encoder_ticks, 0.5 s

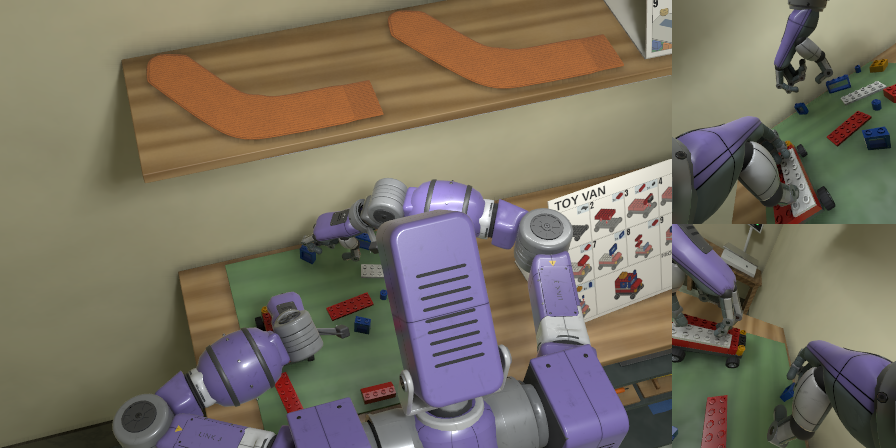R joints 120 23 -91 83 89 -51 -1, 588 43 893, 0 0 -100, 50 87 0, 25, tips 17 19 107, 17 75 107, 6 43 74, -10 40 66. L joints 96 60 -73 140 36 -86 77, 457 159 873, 8 0 -100, -100 -1 -8, 39, tips 15 -20 124, 23 -74 126, 6 -74 125, -10 -40 64. Torso joints 346. Base. Camera -371 313 2361, 57 -16 -81, -28 -96 0
3417,2312,1011,2991,3058,1467,2040,25,17,19,107,17,75,107,6,43,74,-10,40,66,3141,2728,1212,3637,2462,1068,2929,39,15,-20,124,23,-74,126,6,-74,125,-10,-40,64,346,0,0,2048

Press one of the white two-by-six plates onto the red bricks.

3415,2311,1010,2990,3057,1469,2039,25,17,19,107,17,75,107,6,43,74,-10,40,65,3165,2730,1204,3640,2481,1065,2932,41,15,-19,124,23,-75,126,6,-75,125,-10,-40,66,347,0,0,2048
